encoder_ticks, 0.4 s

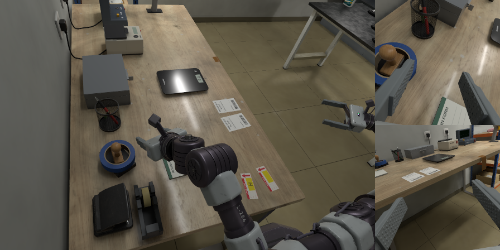R joints 47 56 -30 141 -37 -17 -92, 483 -67 91, 58 81 -10, 82 -57 10, 104. L joints 36 105 -12 88 -62 2 -77, 470 678 133, 76 23 -61, 29 -96 0, 69. Torso joints 509. Camera 48 768 701, 59 -29 -76, -29 -95 13
2588,2691,1704,3650,1622,1856,1000,104,2458,3248,1907,3048,1337,2076,1172,69,509

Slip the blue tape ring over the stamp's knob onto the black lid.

done
